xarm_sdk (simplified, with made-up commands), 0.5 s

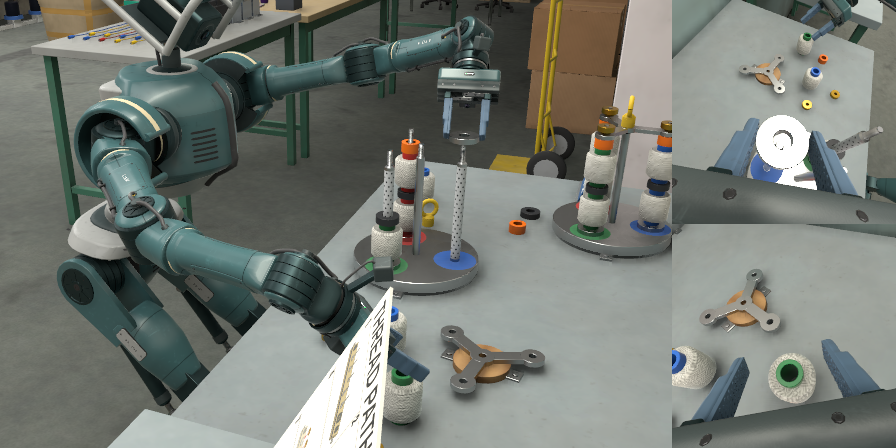R 660 -462 109, 57 49 -67, 65 -76 -1, 77. L 631 -3 286, 13 -73 -67, -99 -17 -1, 52. Base. Camera 880 -1309 698, -32 85 -41, 93 36 0
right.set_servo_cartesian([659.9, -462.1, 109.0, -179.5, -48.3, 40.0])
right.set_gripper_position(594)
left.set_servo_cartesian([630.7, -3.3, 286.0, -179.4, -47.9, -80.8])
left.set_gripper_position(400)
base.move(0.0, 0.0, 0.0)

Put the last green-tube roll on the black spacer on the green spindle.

right.set_servo_cartesian([660.3, -462.1, 75.3, -180.4, -48.0, 39.7])
left.set_servo_cartesian([630.9, -2.9, 262.3, -180.1, -48.0, -80.2])
left.set_gripper_position(326)
